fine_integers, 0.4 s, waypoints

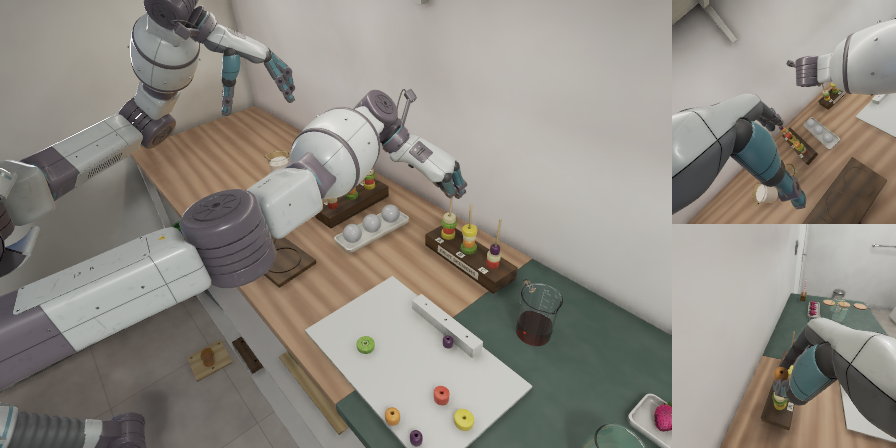R 1051 48 180, 46 12 -88, 25 -97 0, 9, tips 23 37 153, 24 77 154, 9 56 78. L 689 274 398, 0 0 -100, -100 0 0, 119, tips 21 14 152, 30 -130 154, 6 -130 154. Base. Camera 584 -700 756, 19 78 -60, 94 -32 -11
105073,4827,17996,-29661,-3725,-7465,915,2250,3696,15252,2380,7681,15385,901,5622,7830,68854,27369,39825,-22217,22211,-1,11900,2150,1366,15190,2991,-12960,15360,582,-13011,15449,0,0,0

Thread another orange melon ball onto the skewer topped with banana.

105138,4788,17441,-29681,-3719,-7419,0,2350,5927,14559,2674,5634,14687,900,5564,7892,68896,27371,39813,-22218,22212,2,11900,2150,1366,15190,2991,-12960,15360,582,-13011,15448,10,3,0
